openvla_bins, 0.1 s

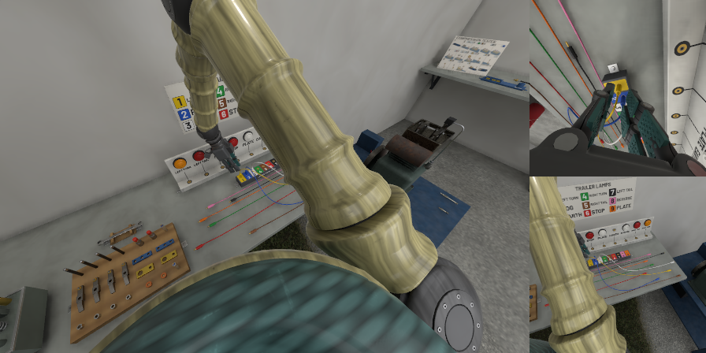R -151 -49 874, 34 62 71, -1 -75 66, 22. Base. Head -26 49. Camera 746, 0 -66 -76

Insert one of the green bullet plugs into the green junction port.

130 123 117 125 118 110 51 128 128 128 128 128
